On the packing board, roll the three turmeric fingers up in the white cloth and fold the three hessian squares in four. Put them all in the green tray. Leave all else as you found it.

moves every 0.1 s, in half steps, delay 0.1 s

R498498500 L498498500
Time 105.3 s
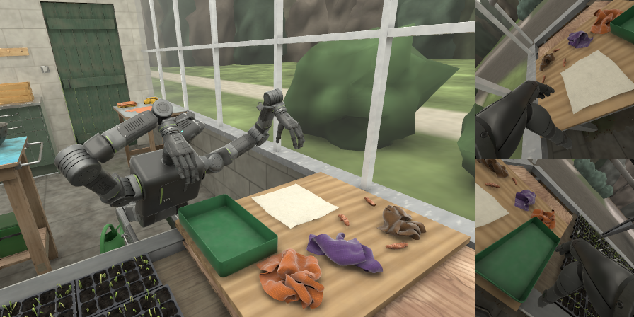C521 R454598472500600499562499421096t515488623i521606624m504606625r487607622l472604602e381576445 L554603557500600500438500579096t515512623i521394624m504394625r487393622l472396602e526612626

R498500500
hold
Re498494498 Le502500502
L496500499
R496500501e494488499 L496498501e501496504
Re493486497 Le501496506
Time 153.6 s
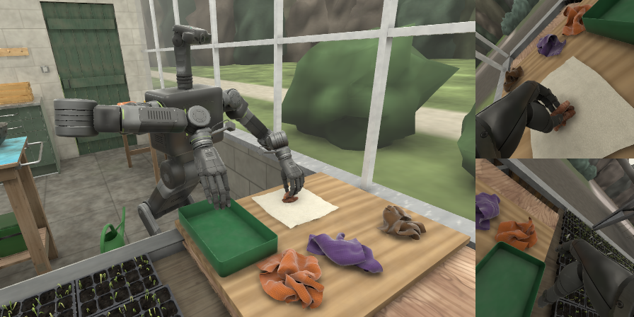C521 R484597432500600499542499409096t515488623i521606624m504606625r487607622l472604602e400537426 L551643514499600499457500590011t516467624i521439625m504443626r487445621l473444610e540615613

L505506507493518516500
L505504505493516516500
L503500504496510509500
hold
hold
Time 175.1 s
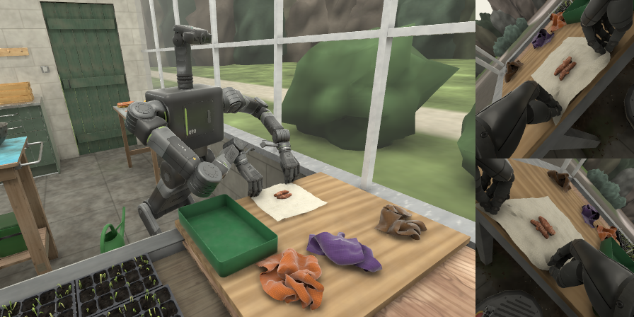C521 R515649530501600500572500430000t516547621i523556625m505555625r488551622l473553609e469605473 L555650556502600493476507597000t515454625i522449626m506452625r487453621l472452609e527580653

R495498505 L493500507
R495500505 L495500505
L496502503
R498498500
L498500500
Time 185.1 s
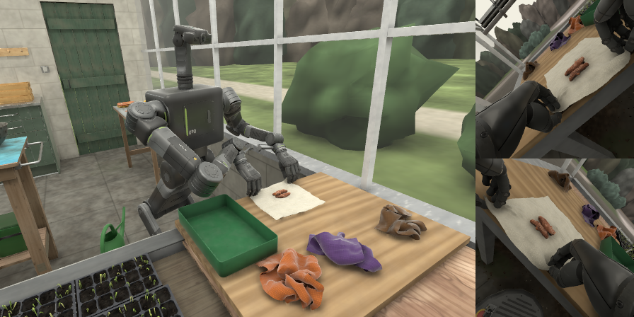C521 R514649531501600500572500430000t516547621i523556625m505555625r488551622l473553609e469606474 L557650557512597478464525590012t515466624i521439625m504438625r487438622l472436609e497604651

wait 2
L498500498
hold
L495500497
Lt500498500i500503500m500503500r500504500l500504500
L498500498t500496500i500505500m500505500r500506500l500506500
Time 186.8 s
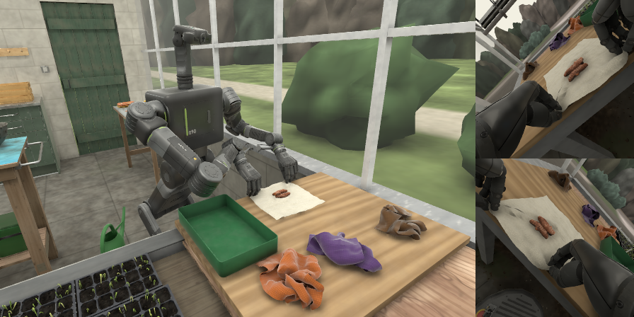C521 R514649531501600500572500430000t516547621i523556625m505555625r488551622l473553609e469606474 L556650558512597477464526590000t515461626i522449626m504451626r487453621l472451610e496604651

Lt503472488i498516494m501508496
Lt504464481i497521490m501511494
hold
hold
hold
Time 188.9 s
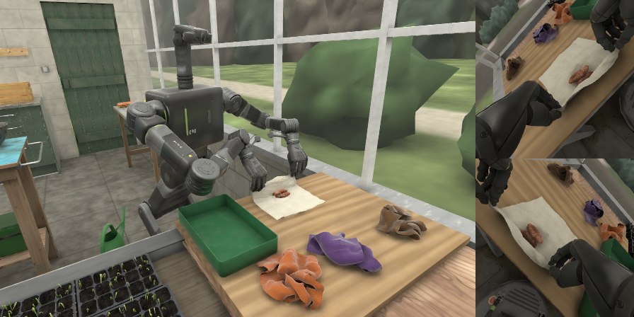C521 R518639523491598516571518432000t516547621i523556625m505555625r488551622l473553609e468597461 L562637549494599509473490596000t515459625i522448626m505452626r487453621l472451610e537593640

R510496478512500508500e493482477 L513494475516500507500
R510496478512500508500e493482477 L513496475516500509500
R508498480513502506500e494484479 L513498475514500508500
R508500480513502506500e492484479 L513498475514500508500
R508500480512500508500e492484481 L513500473516500507500
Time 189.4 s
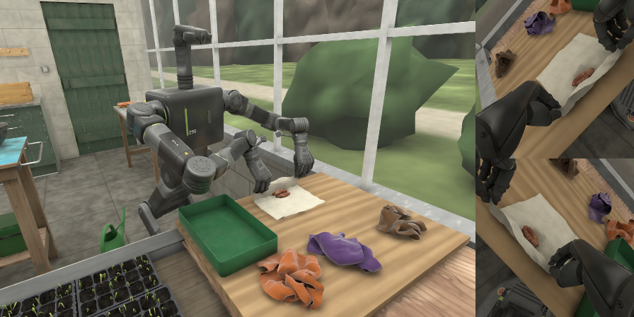C521 R521638518485595527569530434000t516547621i523556625m505555625r488551622l473553609e466592455 L566637544487596523475474593000t515458625i522448626m505452626r487453621l472451610e547597627

R508502480512500508500 L513504475516500507500
R508504480513500506500 L512506477516500509500
R509508482513500506500 L510510478516500509500
R507508482513500506500 L508512478516500507500
R507510482514500508500 L508514478514500508500
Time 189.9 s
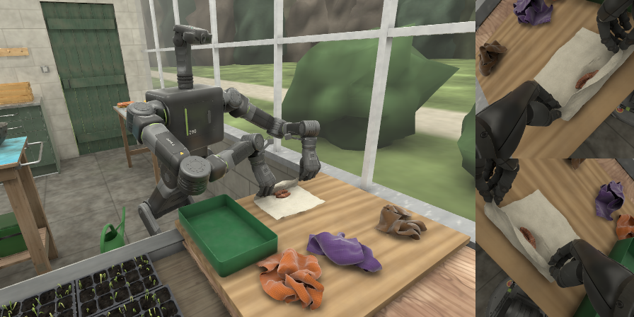C521 R523640513478590538567542439000t516547621i523556625m505555625r488551622l473553609e462592451 L569639538478590538477458588000t515458625i522448626m505452626r487453621l472451610e552602611

R508510486513500506500 L508514480514500508500
R504508489509500504500 L505510485511500504500t504467483
R500504492505500503500 L502504489507500503500
R499500496502500502500 L499500496
hold
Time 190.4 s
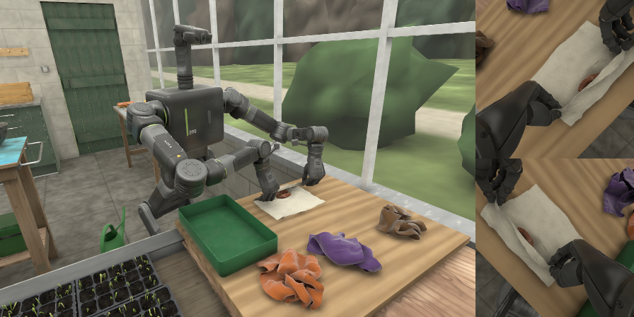C521 R525642510474585546564551443000t516547621i523557625m505555625r488551622l473553609e461593450 L571642534474585546480448583000t515458625i522448626m505452626r487453621l472451610e554603603

hold
hold
hold
R496498501 L498498500
hold
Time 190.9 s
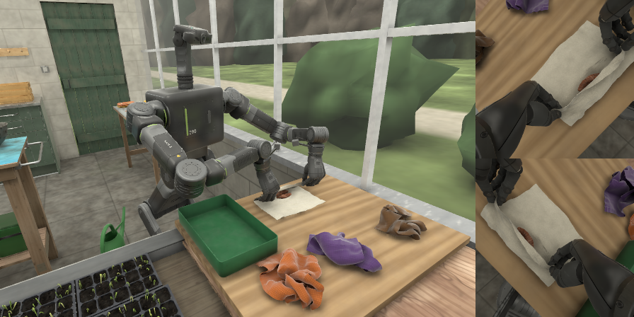C521 R525642510474585546564551443000t516547621i523557625m505555625r488551622l473553609e461593450 L571642534474585546480449583000t515458625i522448626m505452626r487453621l472451610e554603603

hold
hold
R500498498502500502500 L498498500504500501500
R501500494505500503500 L499498496507500503500
R504500491509500504500 L502500491509500504500
R506502487511500506500 L504502491511502506500
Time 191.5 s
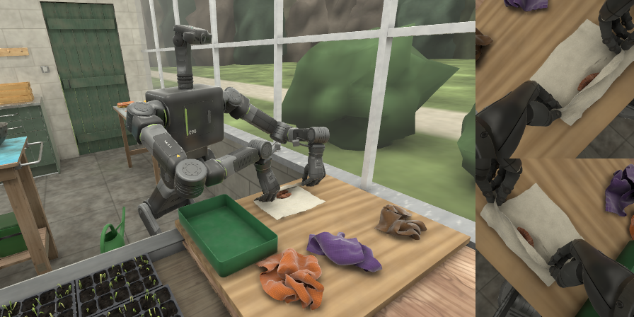C521 R525642510472583548564553444000t516547621i523557625m505555625r488551622l473553609e460593450 L571642533472583549481446582000t515458625i522448626m505452626r487453621l472451610e555603600

R506502487513500506500 L504502489512502508500
R504502489513500506500 L504502489511500506500
R504502489511500506500 L502502491511500506500e511490471
R504504489511500506500 L502502491513500506500e513486473
R504506491511500506500 L502504491513500506500e511486471
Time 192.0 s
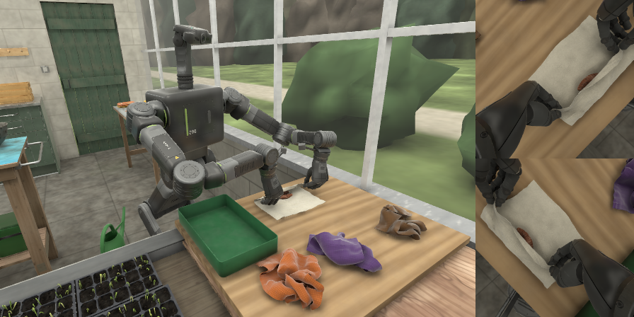C521 R527643507467575557560563451000t516547621i523557625m505555625r488551622l473553609e459595450 L572643531467575558485436575000t515458625i522448626m505452626r487453621l472451610e557602591

R504508491512502508500 L500508492511500506500e509488472
R504506491514502508500 L500508492511500506500e509488472
R502508491513500506500 L501508494511500506500e507490472
R501506494509500504500 L499504494509500504500e506490478
R500502498505500503500 L499502496505500503500
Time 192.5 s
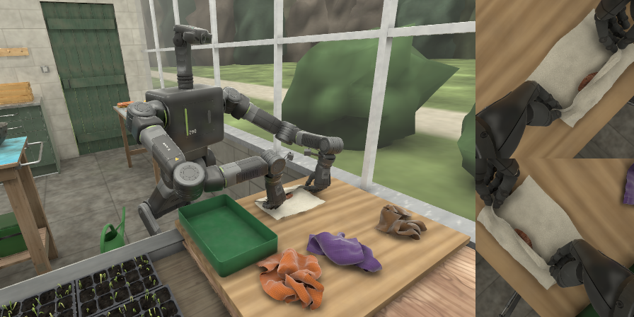C521 R529645505463566566555573459000t516547620i523557625m505555625r488551622l473553609e459596451 L573645529463566566489427567000t515458625i522448626m505452626r487453621l472451610e559599584

R498500500 L500500500502500502500
L498498500
R498498498
hold
hold
hold
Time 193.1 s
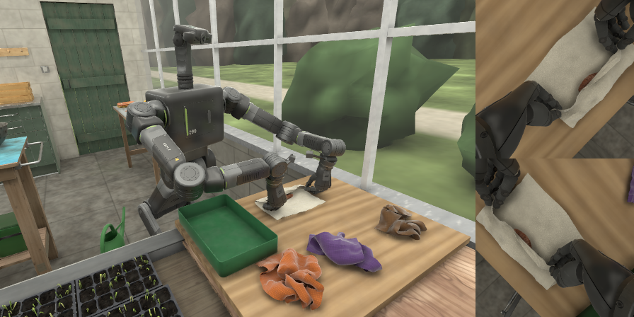C521 R529646505462564566554574460000t516547620i523557625m505555625r488551622l473553609e460596452 L573646529462564567490425566000t515458625i522448626m505452626r487453621l472451610e559598583

Rt502517492i497485494m500493497r500501500l500501500
R498498500t500503498i497494497m499500498r500507500l499507500
Rt499487503i498505500m499507500r500514501l500508500
Rt499481504i498508500m500510501r500510500l501509500
Rt500480504i499509500m500509501r500508499l501508500
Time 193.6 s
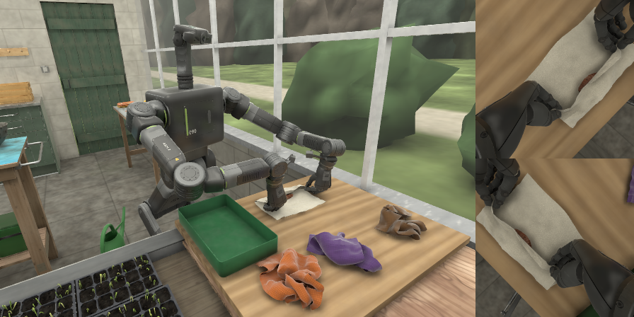C521 R529646505462564566554574460003t515541622i521559625m504560624r488561622l472560609e460596452 L573646529462564567490426566000t515458625i522448626m505452626r487453621l472451610e559598583

Rt500490501i500505500m500504500l500507500
Rt500497500m500504500
Rm500504501
Rt500501500r500501501
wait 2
R499496496m500504502r500501500
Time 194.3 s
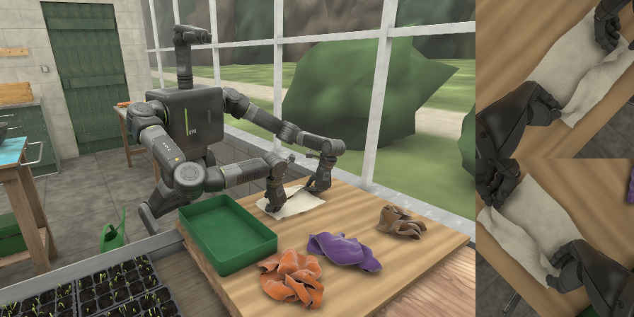C521 R529646505462565566554574460021t515528624i521566625m504564624r488566622l472568609e460596452 L573646529462564567490426566000t515458625i522448626m505452626r487453621l472451610e559598583

R502490491m500505502
R504482487 Le506492501
R506478487m500501500
R505476485m500498499 Le506488501
R507474484m500497499 L498498498
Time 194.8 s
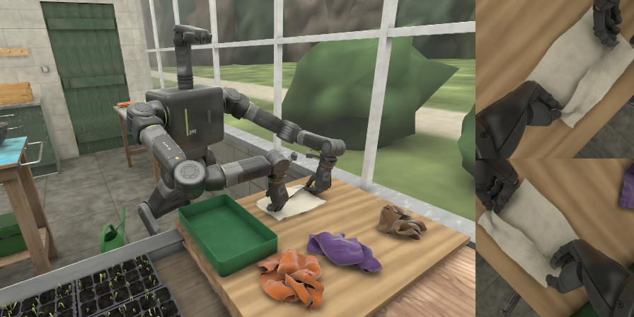C521 R531642501462564566554574460023t515528624i521566625m504568626r488566622l472568609e461594451 L573646529462564567490425566000t515458625i522448626m505452626r487453621l472451610e560597584

R507474484 L500498498
R508476486
R505476485 L500498498
R505476485
R504482489
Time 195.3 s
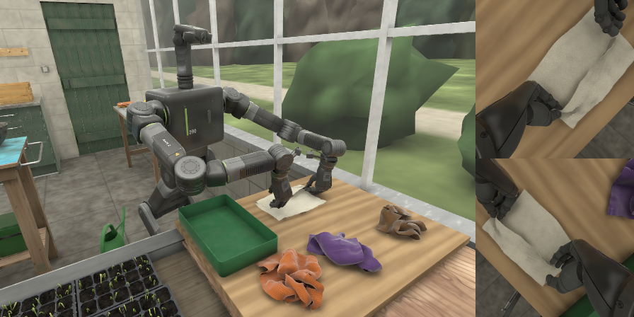C521 R533635497462564566554574460022t515528624i521566625m504566625r488566622l472568609e462590449 L574646529462564567490426566000t515458625i522448626m505452626r487453621l472451610e561596583

R503488493
R499492496
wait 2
L498498498
Li497521490
Lt503477489i498514494m500504496r500496501l500497500
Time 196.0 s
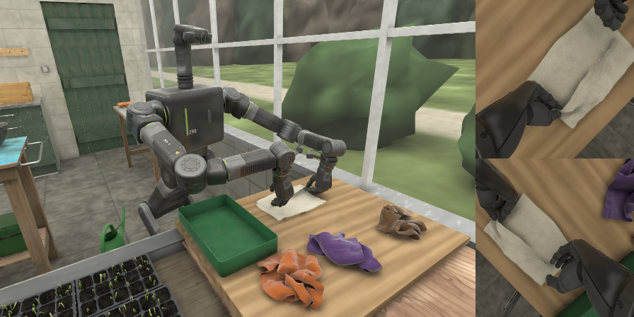C521 R534634496462564566554574460022t515528624i521566625m504566625r488566622l472568609e462589449 L574646528462564567490426566000t515458625i522448626m505452626r487453621l472451610e561596583

Lt501495496i499501498m499493499r500490501l499489501
Lt500508500i499491500m499486501r500492499l500489500
R498498500 Lt500511500i499491499m500488500r500489500
Lt501512501i499491499m500492500r500493500l501495499
Lt500505501i500497500m500498500
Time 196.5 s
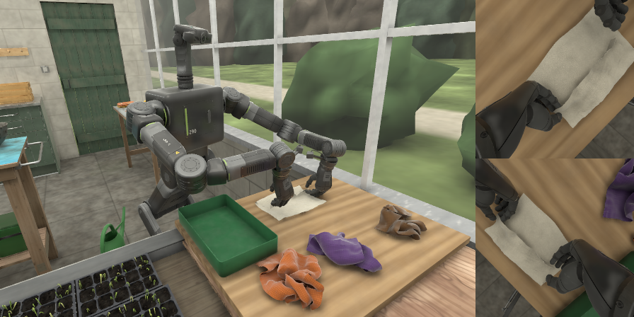C521 R534634496462564566554574460022t515528624i521566625m504566625r488566622l472568609e462589449 L574646528462564567490426566013t515467624i521439625m504439625r487440622l472439609e561596583

Lt500501500l500497500
Lt500499500
Li500501500
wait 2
L500492498m500500499
L503488493
L504482487
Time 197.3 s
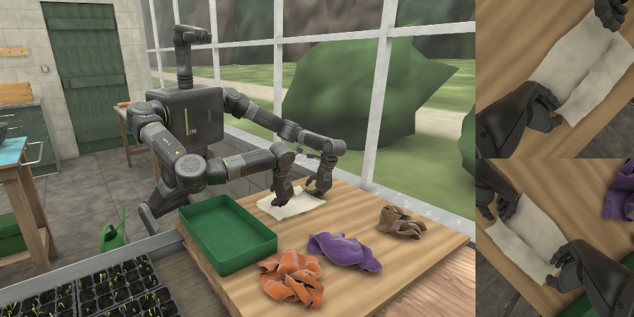C521 R534634496462564566554574460022t515528624i521566625m504566625r488566622l472568609e462589449 L574645528462564567490426566014t515468624i521439625m504439625r487438621l472436609e561596582

L505478485
L507476482m500500501e511482482
L507476484e513476483
L505474485e509478484
L505474485e509478482
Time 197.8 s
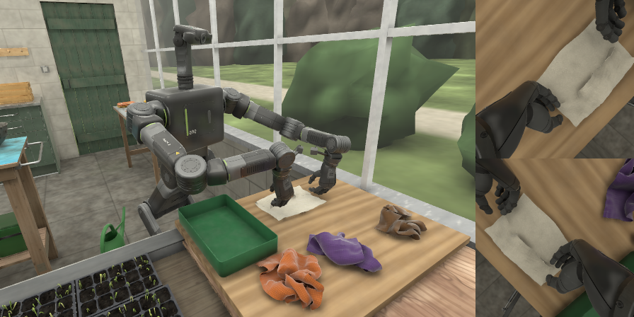C521 R534634496462564566554574460022t515528624i521566625m504566625r488566622l472568609e462589449 L577639523462564567490425566014t515468624i521439625m504439626r487438621l472436609e563591578

L505476485e507480482
L506476487e507480484
L504480489e506480489
L501486494e506486491
L500492498
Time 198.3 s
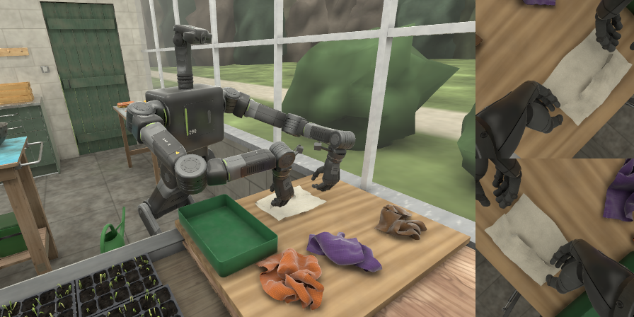C521 R534634496462564566554574460022t515528624i521566625m504566625r488566622l472568609e462589449 L578635520462564567490425566014t515468624i521439625m504439626r487438621l472436609e565586575

hold
L498496500
hold
R496498499 Lt500502500i500497500m500497500r500497500l500498500
R491494494495498495500 L492496502495498497500t500508500i500492500m500492500r500491500l500492500
R484488489490494490500 L484494503490496492500t500513500i500487500m500487500r500490500l500487500
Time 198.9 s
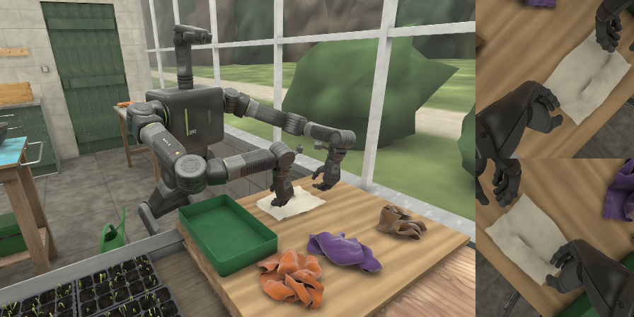C521 R533634496462566565556572459022t515528624i521566625m504566625r488566622l472568609e462589448 L578634520462565566489426567020t515471624i521435625m504435626r487435622l472433610e565586576

R477482484485492485500 L476490505485494487500t500516500i500484500m500487500r500485500l500485500
R471478479480490480500r500499500 L471488506480494481500t500517500i500483500m500485500r500484500l500483500
R469476477477490478500 L467488507476494480500t500517500i500483500m500484500r500482500l501487499
R467476478477490478500 L467488507476492482500t500512500m500487500
R467478476478490480500 L469490506478492482500l500496498
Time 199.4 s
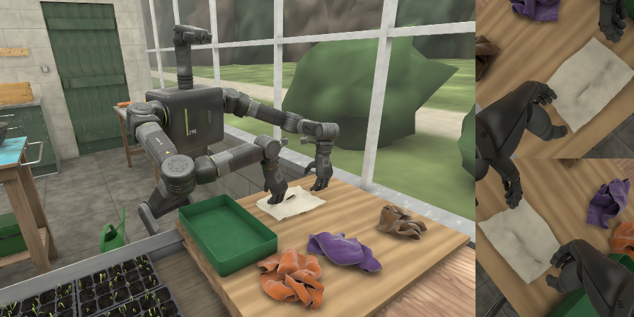C521 R526629490471583548571552453022t515528624i521566625m504566625r488566622l472568609e453585440 L571632521471582550474443578070t515495625i521410626m504412626r487410622l473411609e565588592

R469478476478488480500 L467492507478492482500r500498500
R467482478477488478500 L467494507479492484500
R463484479478488480500 L465498507479494484500
R459486475478486482500 L459504508476492482500
R456488474479482484500 L451510512476490482500
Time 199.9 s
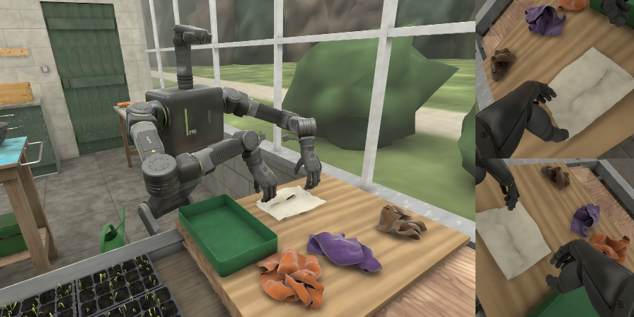C521 R518625482485595527584527453022t515528624i521566625m504566625r488566622l472568609e441581432 L563633522483594529460466586074t515498625i521409626m504409626r487408622l473411609e562588607

R452490475479480484500 L447516512477490484500
R450492475479480484500 L445522513475492485500
R449496477479480484500 L445524513475492485500
R451496479481482485500 L449522512477492486500
R462498483486486489500 L459516510482494489500
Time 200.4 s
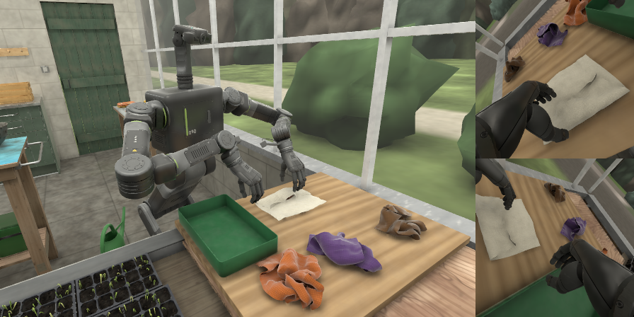C521 R506624475497600505594505467022t515528624i521566625m504566625r488566622l472568609e425579427 L549639524496600506450493586074t515498625i521409626m504409626r487408622l473411609e555590620

R475498489490490492500 L473510505488496492500
R489498494495494497500 L488504502
hold
hold
hold
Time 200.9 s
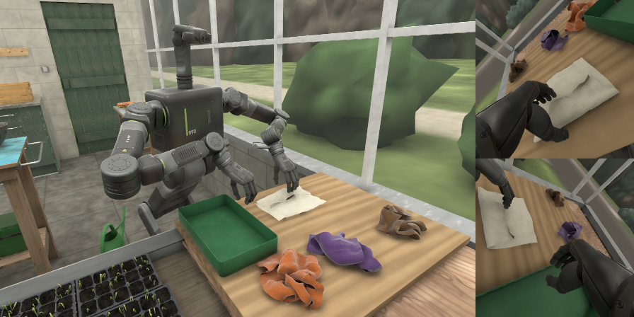C521 R503623473500600500596500471022t515528624i521566625m504566625r488565622l472568609e420579426 L546640525500600500448500586074t515498625i521409626m504409626r487408622l473411609e553591623

hold
hold
L498502500
L498506500
L498508500498498500500e500496502
L498510502
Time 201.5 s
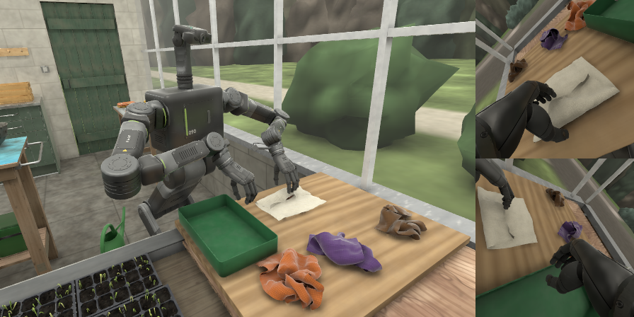C521 R503623473500600500596500471022t515528624i521566625m504566625r488565622l472568609e420578426 L546642525500600500448500585074t515498625i521409626m504409626r487408622l473411609e553590623

L498510502
L496510503
L496508501
L496510501
L498510500
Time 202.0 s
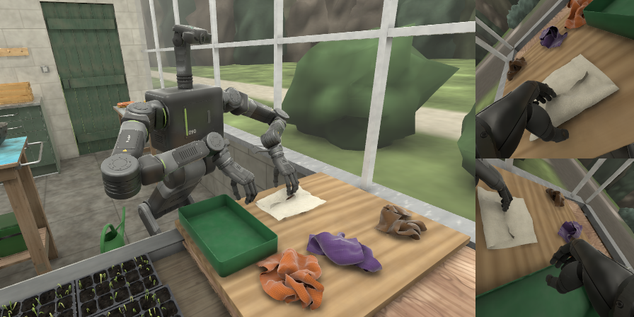C521 R503623473500600500596500471022t515528624i521566625m504566625r488565622l472568609e420578426 L545645526500600500448500585074t515498625i521409626m504409626r487408622l473411609e553591623

L500510500
L500508498
L500508498
L500506498
L500506498
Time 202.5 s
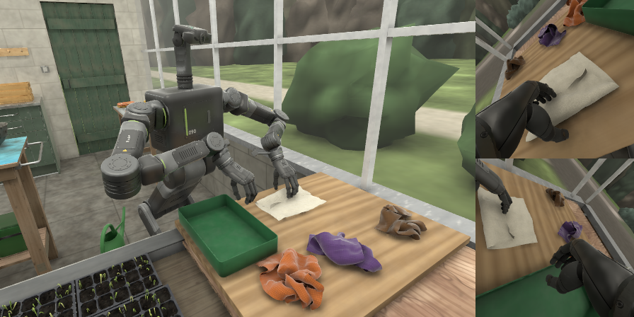C521 R503623473500600500596500471022t515528624i521566625m504566625r488565622l472568609e420578426 L545647525500600500448500585074t515498625i521409626m504409626r487408622l473411609e552592623

L500506498
L498506500
L498504500
L500502500
L500500498
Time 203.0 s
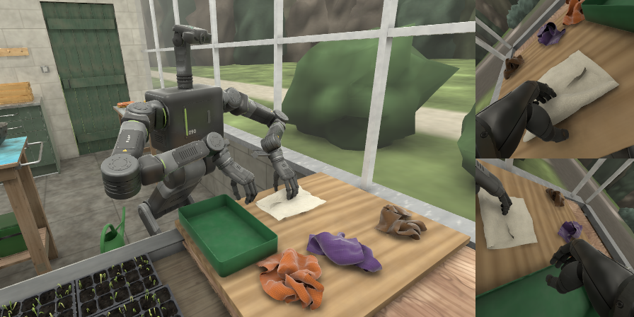C521 R503623473500600500596500471022t515528624i521566625m504566625r488565622l472568609e420578426 L545649525500600500448500585074t515498625i521409626m504409626r487408622l473411609e552593623

hold
hold
Lt500499500i500501500m500501500r500501500l499500500
L498500500t500495500i500504500m500505500r500505500l499502500
Ll500502500
Lt500496500i500504500m500505500r500505500l500500499
